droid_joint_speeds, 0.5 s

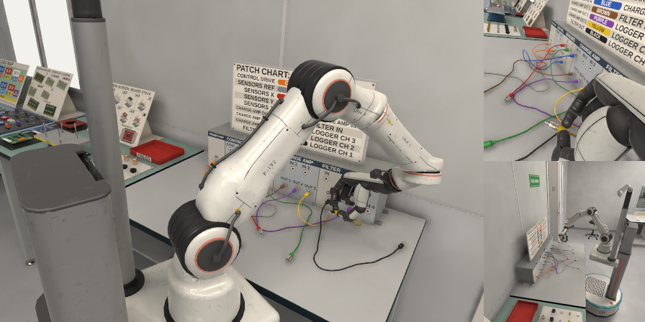R joints 11 35 94 -106 -89 109, 570 81 116, -33 22 -92, 33 94 10, 0, tips 25 53 154, 26 81 156, 9 64 89, -14 61 79, -31 59 72. Torso joints 501. Base. Camera -214 -496 705, 54 74 -41, 82 -58 3

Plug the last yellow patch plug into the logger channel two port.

[0.01, -0.45, 0.63, 0.33, 1.01, 0.06, 1.00, 0.000, 0.000, 0.000, 0.000, 0.000, 0.000, 0.000, 0.000, 0.000, 0.000, 0.000, 0.000, 0.000, 0.000, 0.000, 0.000, 0.000, 0.000, 0.000]
